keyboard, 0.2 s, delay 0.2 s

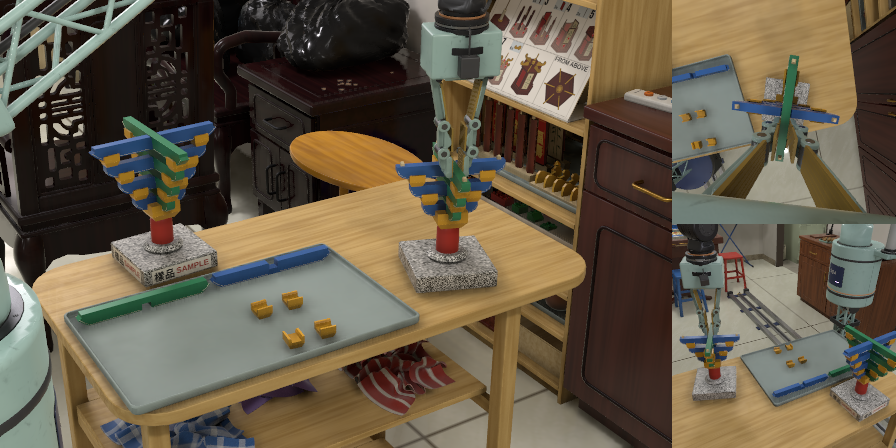R 204 690 1705, 0 100 0, 99 0 17, 15. Base. Camera 923, 0 43 90, 100 1 0

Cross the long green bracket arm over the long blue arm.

> z10
